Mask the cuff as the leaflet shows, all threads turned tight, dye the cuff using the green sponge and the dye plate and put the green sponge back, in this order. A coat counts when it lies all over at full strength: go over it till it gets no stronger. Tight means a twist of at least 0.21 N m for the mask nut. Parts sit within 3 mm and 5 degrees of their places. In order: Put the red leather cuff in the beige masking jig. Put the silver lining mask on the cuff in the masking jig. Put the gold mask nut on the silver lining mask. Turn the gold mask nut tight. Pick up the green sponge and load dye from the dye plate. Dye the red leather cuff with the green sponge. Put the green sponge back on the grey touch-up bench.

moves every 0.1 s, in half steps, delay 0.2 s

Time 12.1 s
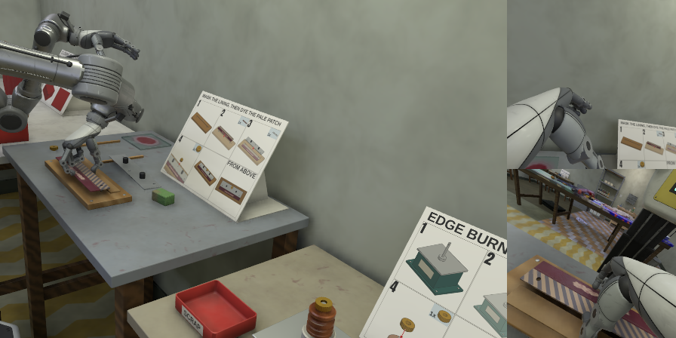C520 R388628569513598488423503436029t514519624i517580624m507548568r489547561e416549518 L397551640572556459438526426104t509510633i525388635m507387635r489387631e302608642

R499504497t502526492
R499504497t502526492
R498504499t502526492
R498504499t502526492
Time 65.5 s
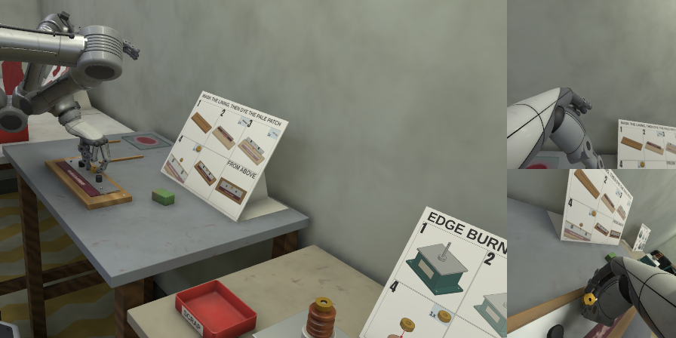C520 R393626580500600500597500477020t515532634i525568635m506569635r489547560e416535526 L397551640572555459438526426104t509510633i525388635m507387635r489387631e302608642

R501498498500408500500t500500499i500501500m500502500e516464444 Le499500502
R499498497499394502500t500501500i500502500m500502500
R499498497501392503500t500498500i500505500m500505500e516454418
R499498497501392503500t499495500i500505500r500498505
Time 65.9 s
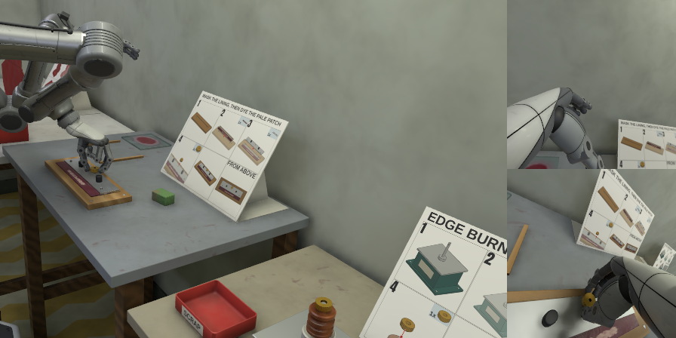C520 R393626580500600499597500524024t515529634i525569635m506571635r489547560e419529516 L397551640572555459438526426104t509510633i525388635m507387635r489387631e302608642

R499498497502392501500r500497507e510484396
R499498497502392501500t500498499r500497507
R499498497503392503500t500501499r500499506
R498496499501392503500t500502500i500501500
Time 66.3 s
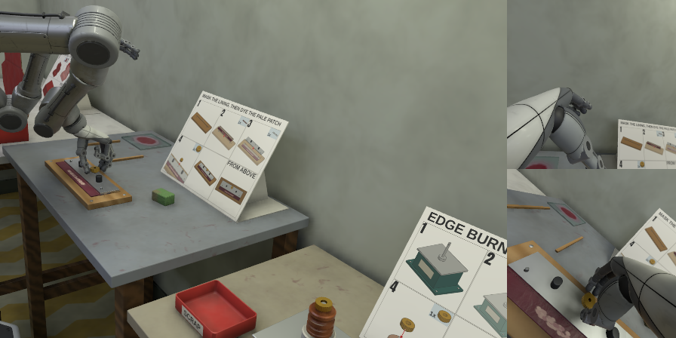C520 R393627580501600499561501579033t514525635i525574635m506575635r489545565e420524503 L397551640572555459438526426104t509510633i525388635m507387635r489387631e302608642

R498496499501392503500
R497494501501392503500r500500501
R498496499500392504500e499496534
R498498499499392502500
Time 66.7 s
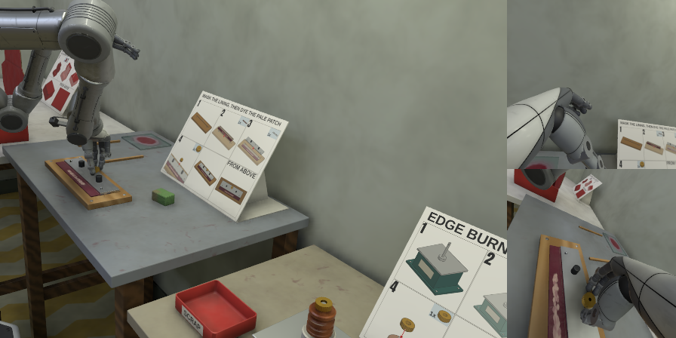C520 R393626580501600500480501598032t515526634i525575635m506575635r489544570e420518495 L397551640572556459438526426104t509510633i525388635m507387635r489387631e302608642

R499500497497392501500
R498498499497392501500
R499496502497392501500
R497498501497392501500
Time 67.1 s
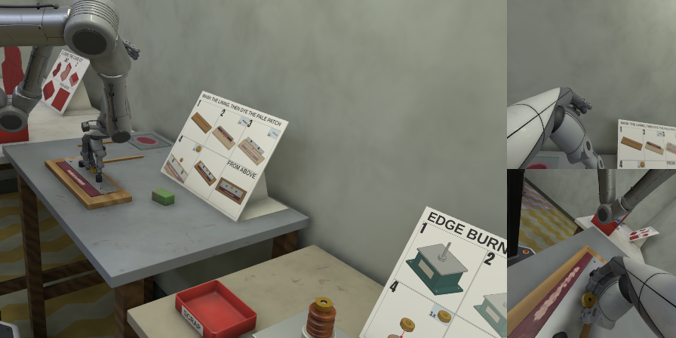C520 R393627580501600501423500564032t515526634i525575635m506575635r489544571e420518503 L397551640572556459438526426104t509510633i525388635m507387635r489387631e302608642

R497498501497392501500
R497498501498394499500
R497496501498392499500
R496496500496392499500
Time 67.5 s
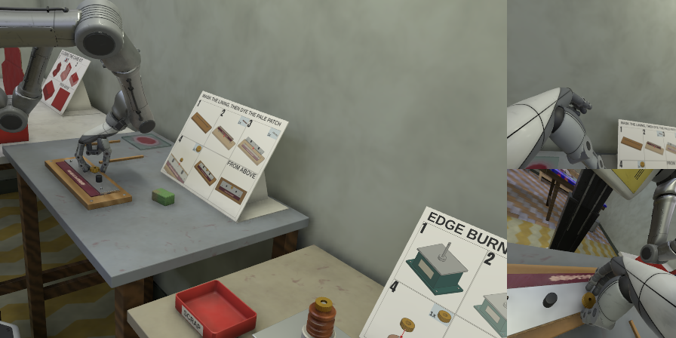C520 R393627580500600501401500484032t515526634i525575635m506575635r489544571e416521525 L397551640572556459438526426104t509510633i525388635m507387635r489387631e302608642

R497496501497392497500
R498498499499392497500
R498498499499392497500t501504500i500498500m500497500
R498498499499392497500t501507500i500495500m500494500
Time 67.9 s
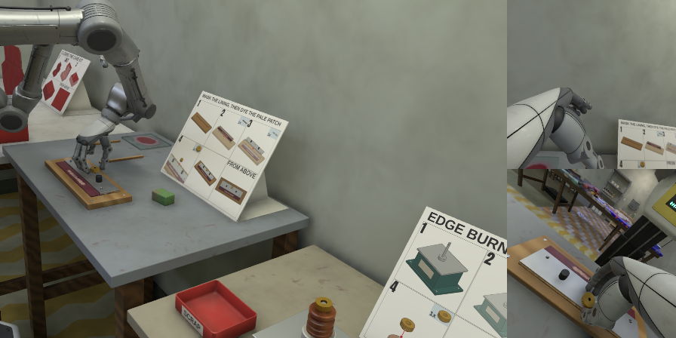C520 R393626580500600501440501420032t515526634i525575635m506575635r489544571e408519541 L397551640572556459438526426104t509510633i525388635m507387635r489387631e302608642

R497498501497412497500t501505500i500492500m500491500
R497496501496452499500t501504500i500491500m500495500
R498498499498504499500t500501500i500501501m501500500
R499498497500558500500t501507498i499499499m500498498
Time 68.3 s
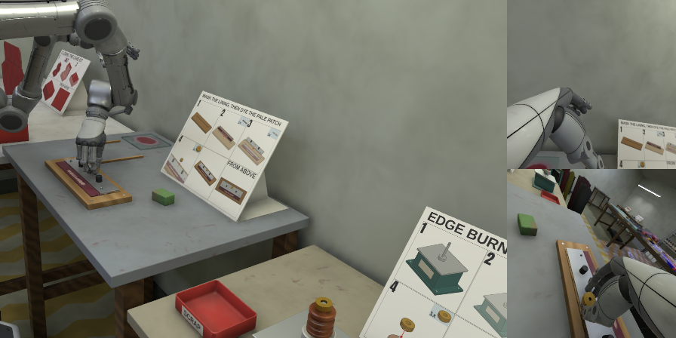C520 R393627580500600500502500400022t515531635i526570635m506569636r489544571e402515550 L397551640572555459438526426104t509510633i525388635m507387635r489387631e302608642

R501500498501592498500t501513497i499496498m500495498r500500497
R499500497500606500500t501516495i499492497m500493497e538534444
R499500497502608501500t501515496r500500497
R500498496502610501500t501515496i499492498m500493498r500500497
